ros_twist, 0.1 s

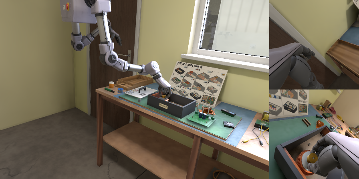R 460 -385 75, 0 2 -100, 54 -84 -2, 24, tips 14 27 124, 22 67 125, 5 65 125, -12 41 57, -27 39 52. L 439 320 353, 0 0 -100, -100 0 0, 96, tips 15 12 123, 26 -105 124, 5 -106 125, -16 -106 122, -40 -102 103. Base. Camera -432 -1283 536, 55 77 -32, 83 -56 7

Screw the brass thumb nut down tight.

right_twist: {linear: {x: 0.000, y: 0.000, z: 0.000}, angular: {x: -0.02, y: 0.02, z: -2.05}}
right_gripper: {position: 0.009}
right_thumb: {thumb_x: 0.000, thumb_y: 0.000, thumb_z: 0.000}
right_index: {index_x: 0.000, index_y: 0.000, index_z: 0.000}
right_middle: {middle_x: 0.000, middle_y: 0.000, middle_z: 0.000}
right_ring: {ring_x: 0.000, ring_y: 0.000, ring_z: 0.000}
right_little: {little_x: 0.000, little_y: 0.000, little_z: 0.000}
left_twist: {linear: {x: 0.000, y: 0.000, z: 0.000}, angular: {x: 0.00, y: 0.00, z: 0.00}}
left_gripper: {position: 0.096}
left_thumb: {thumb_x: 0.000, thumb_y: 0.000, thumb_z: 0.000}
left_index: {index_x: 0.000, index_y: 0.000, index_z: 0.000}
left_middle: {middle_x: 0.000, middle_y: 0.000, middle_z: 0.000}
left_ring: {ring_x: 0.000, ring_y: 0.000, ring_z: 0.000}
left_little: {little_x: 0.000, little_y: 0.000, little_z: 0.000}
cmd_vel: {linear: {x: 0.000, y: 0.000}, angular: {z: 0.00}}
